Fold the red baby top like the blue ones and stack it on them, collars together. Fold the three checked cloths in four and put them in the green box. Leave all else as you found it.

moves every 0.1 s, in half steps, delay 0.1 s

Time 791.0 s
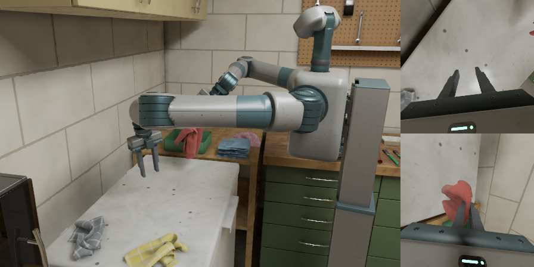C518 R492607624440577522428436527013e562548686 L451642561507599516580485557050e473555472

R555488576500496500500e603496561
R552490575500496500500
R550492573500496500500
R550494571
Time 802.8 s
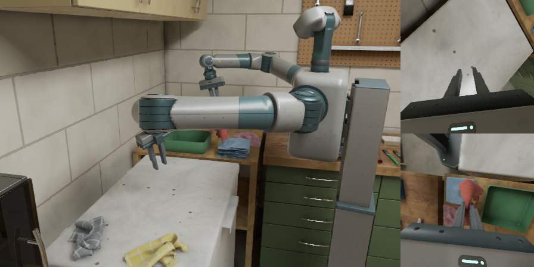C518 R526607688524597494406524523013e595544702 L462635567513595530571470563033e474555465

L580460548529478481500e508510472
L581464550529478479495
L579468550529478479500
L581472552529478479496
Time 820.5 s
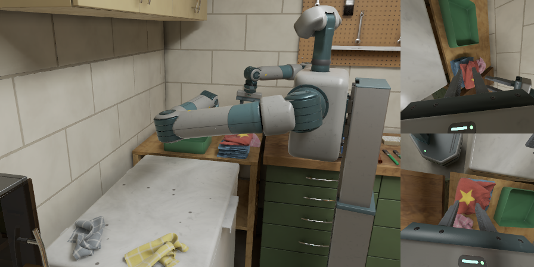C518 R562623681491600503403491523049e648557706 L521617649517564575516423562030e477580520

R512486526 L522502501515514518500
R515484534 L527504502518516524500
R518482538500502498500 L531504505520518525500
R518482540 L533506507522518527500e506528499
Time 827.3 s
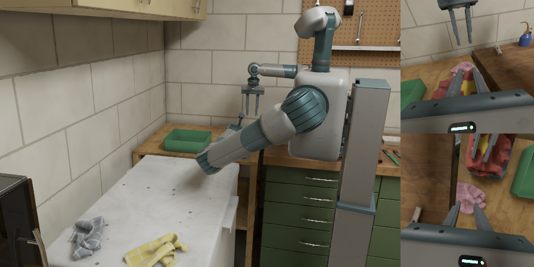C518 R577623724500600500403500524040e659559703 L565636691533524591594500466030e513622549

L501514496
L499514496
L499514496
L500512498
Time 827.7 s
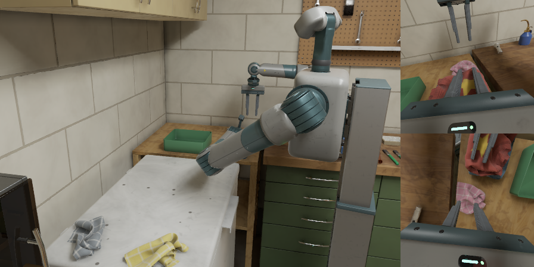C518 R577623724500600500403500524040e659559703 L565639691533524591594500466030e513623549

L502512498498500500500
L502512498
L502512498
L501512496
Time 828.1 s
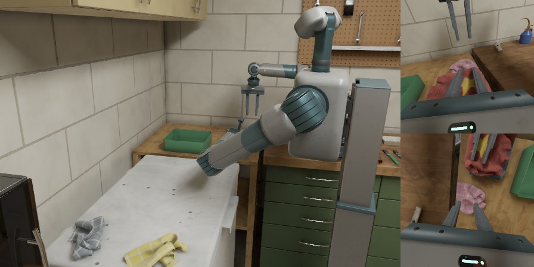C518 R577623724500600500403500524040e659559703 L565641691533525591594500466030e514624549

L501514496
L501514496
L500512498
hold
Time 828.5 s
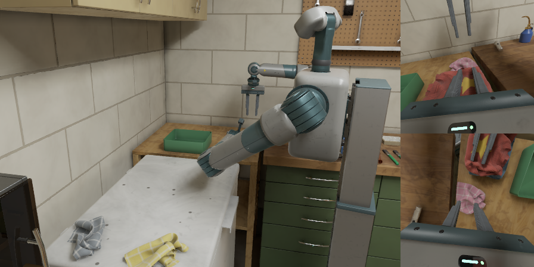C518 R577622724500600500403500524040e659559703 L565643691533525591594500466030e514624549

hold
hold
L501484496
L501464496
L499436494e483474507
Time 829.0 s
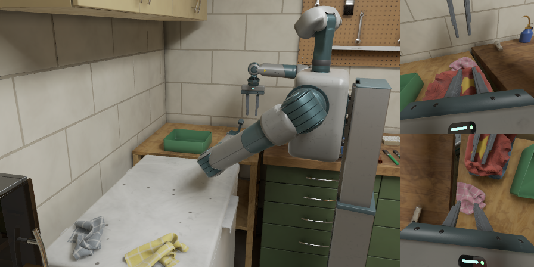C518 R577623724500600500403500524040e659559703 L565644691533524591594500466030e514624549

L498420490e475466506
L495420483500500502500
L489436471498500502503
L477450455496500503500
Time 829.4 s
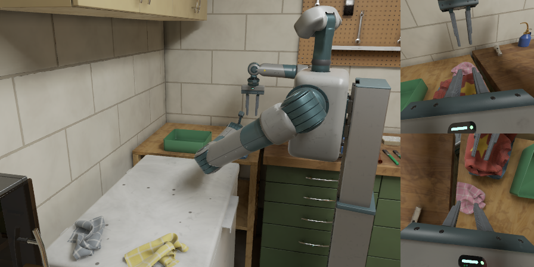C518 R577623724500600500403500524040e659559703 L564633690533525591594500466030e511621549

L464460439494500501500
L451468421492500503500e432462442
L441470406492502503503e424456429
L433474393492502503500e420452413
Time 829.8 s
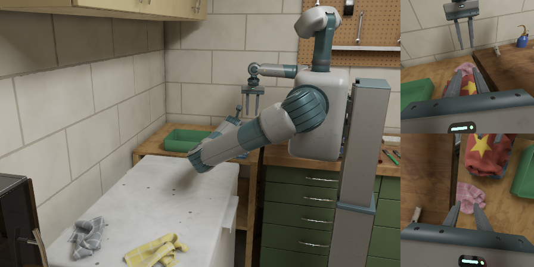C518 R577623724500600500403500524040e659559703 L559625681532528590594500467033e503617542

L427476386492502501500e420450401
L423480383492500501500e422444393
L422484381492500503504
L423490385492502503500
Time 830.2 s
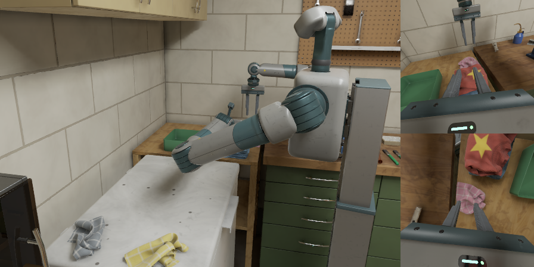C518 R577623724500600500403500524040e660559703 L546622663532533589594500466036e490610526

L428492390492502503500
L431496395492502501500e449424397
L434498401492502501500
L434498403492502503500
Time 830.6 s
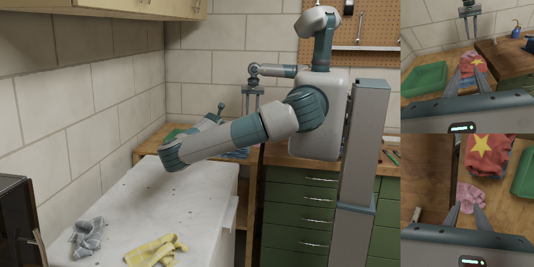C518 R577622724500600500403500524040e660559703 L534620644531537587594500466040e480600507

L434498405490502504503
L434498405490502504500e474406413
L434498405492502503500e478396414
L436500405492502503500e487402415
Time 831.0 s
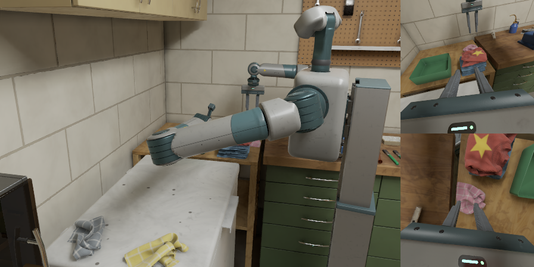C518 R577623724500600500403500524040e660559703 L522620628531542585594500466043e475587490

L434500405492502503500
L435502407490502504500
L435502407492502503503
L435504407492502501500
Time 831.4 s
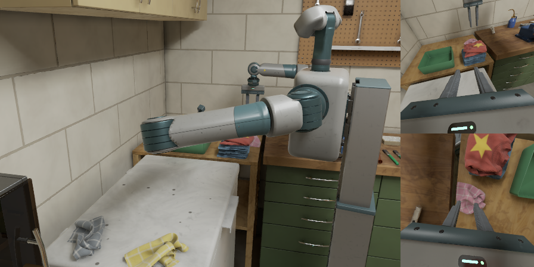C518 R577622724500600500403500524040e660559703 L510621613531546583594501465043e473572475

L434504405492502501500
L434504405492502503500
L435506407492502503500
L435508407492502503500
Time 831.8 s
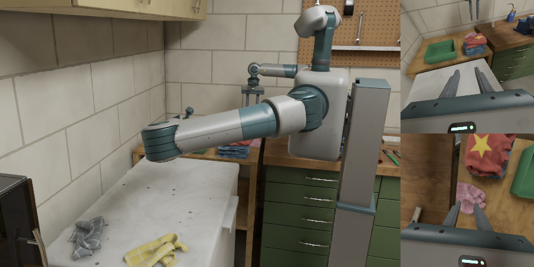C518 R577623724500600500403500524040e660559703 L499622597531551581593500464046e477574459

L433510409492502503503
L436510413492502503500
L441512420492502503500
L453510434e517498465
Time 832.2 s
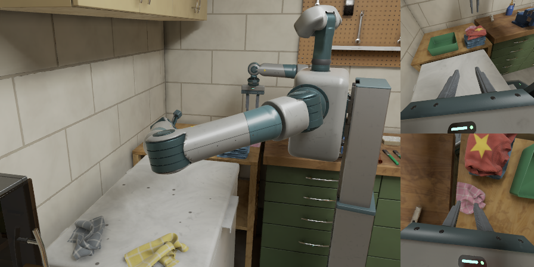C518 R577623724500600500403500524040e660559703 L487623582530555578593501463049e482576446

L464508451496500501500
L479506471
L492502485498500500500
L499500494
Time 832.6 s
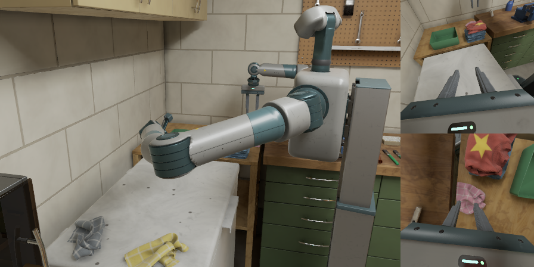C518 R577623724500600500403500524040e660559703 L480625573530557576593500463049e485575441

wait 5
L502500498
hold
hold
R505502493500506500500
R508508487500512500500
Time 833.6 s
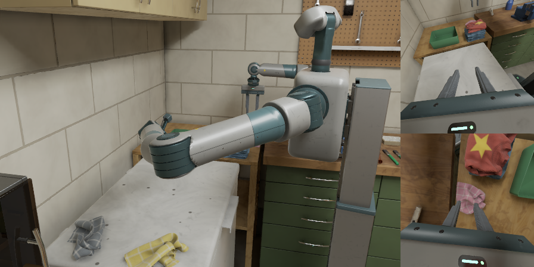C518 R577623724500600500403500524040e660559703 L480625573530557576593500463049e485575441

R513516480500520500500
R516524473500524500497
R520532471500530500500
R521540468500534500500
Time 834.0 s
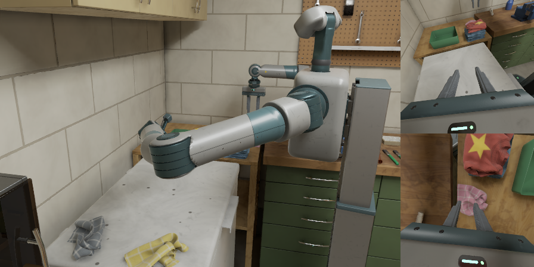C518 R578625721500600500406500533037e662559703 L480625573530557576593500463049e485575441

R521544468500536500500
R520546471500538500500
R518550473500538500500
R516552475500538500497
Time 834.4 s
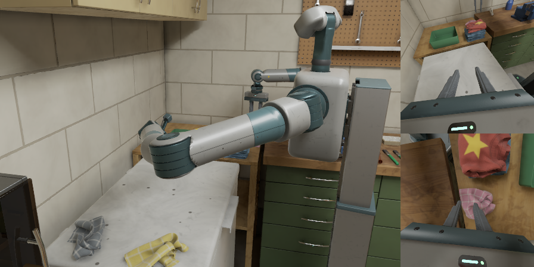C518 R582633717501600500414501551037e665561701 L480625573530557576593500463049e485575441

R515554477500538502500
R511556482500538502500
R510558486500538502500
R508560489500536500500
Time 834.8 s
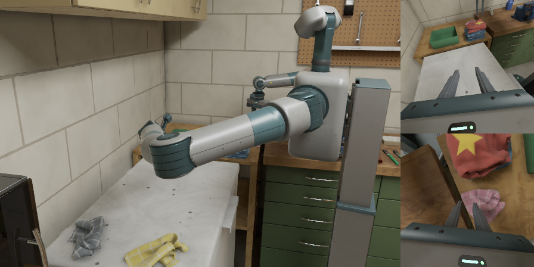C518 R584642713500600500428500569034e667561700 L480625573530557576593500463049e485575441

R505560493500532500500
R503562495500526500500
R501562496500518500500
R502560498500512500500
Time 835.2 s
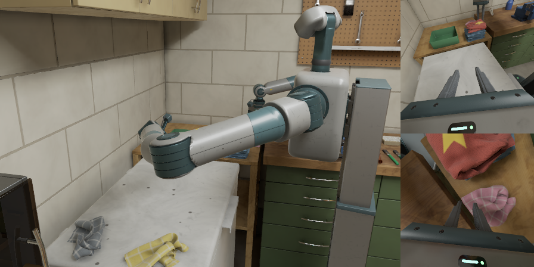C518 R585653712500600500443501582034e666562701 L480625573530557576593500463049e485575441

R502550498500508502500
R502538498
R502522498
hold
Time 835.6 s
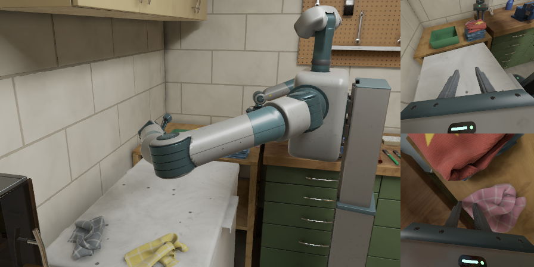C518 R585662712500600499448501585034e663563702 L480625573530557576593500463049e485575441

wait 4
R502498498
R502500498
R502502498
R502504498
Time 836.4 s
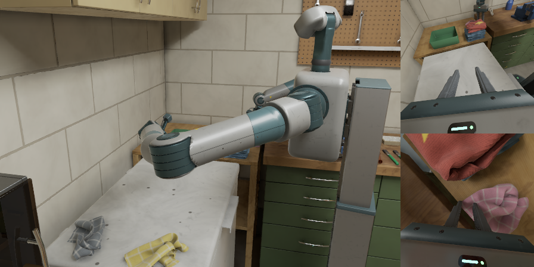C518 R585664712500600500448500585034e663563702 L480625573530557576593500463049e485575441

R500504498
R500504498
R500504498500500500497
R502504498500500500496
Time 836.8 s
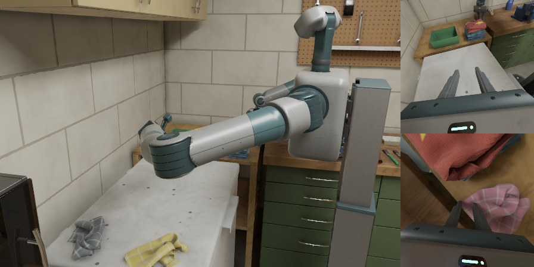C518 R585665712500600500448500585034e663563702 L480625573530557576593500463049e485575441

R502504498
R502504498
hold
R502502498
